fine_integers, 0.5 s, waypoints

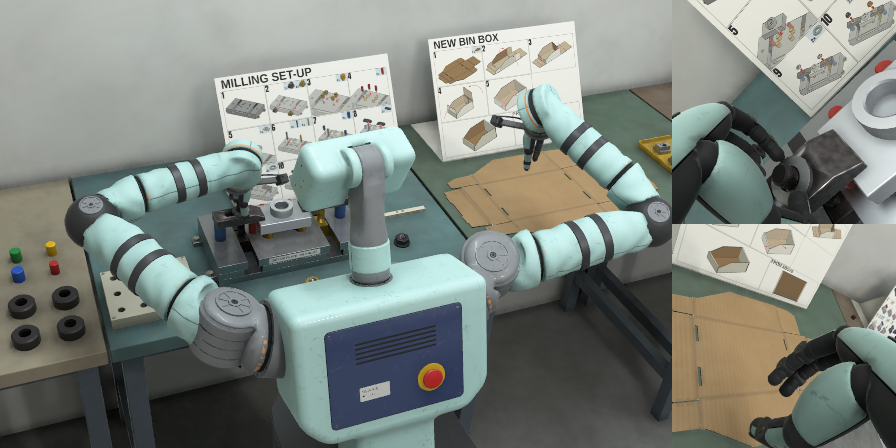R 418 -492 203, 1 0 -100, 70 -72 0, 28, tips 13 19 105, 20 59 105, 6 60 105. L 548 93 111, -1 -5 -100, -100 0 0, 19, tips 14 -17 91, 14 -59 92, 5 -38 53. Base. Camera -815 448 1135, 74 -31 -60, -35 -93 4
41793,-49241,20316,29096,11791,95,2815,1277,1883,10458,2016,5934,10543,585,5982,10548,54808,9313,11120,21902,-22001,463,1920,1386,-1689,9109,1392,-5941,9183,529,-3796,5289,0,0,0

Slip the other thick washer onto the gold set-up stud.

41797,-49594,20325,29121,11712,15,2819,1289,1876,10456,2014,5940,10541,583,5988,10545,54560,8810,13687,21687,-22262,408,3071,1230,-1001,9105,1293,-6753,9176,529,-3744,5943,-1,0,-1
